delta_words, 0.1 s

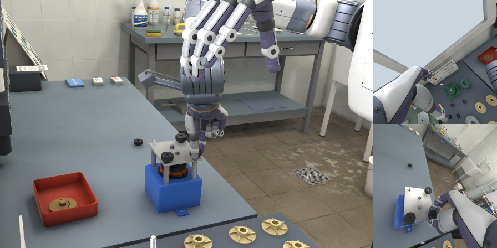R 43 367 749, 0 100 1, 21 0 98, 16, tips 13 31 124, 24 62 126, 7 62 125, -10 42 56, -22 42 51. L 65 115 476, 0 100 0, 92 0 40, 96, tips 15 12 123, 21 -106 124, 4 -106 125, -13 -107 122, -28 -104 102. Base. Camera 505, 2 38 92, 100 -6 0

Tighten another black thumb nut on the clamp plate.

R left 4 away 1 tipnear 1 cw 31 close 15t506522492i498489496m500491496r500500500l500500500 L left 1 B500500500
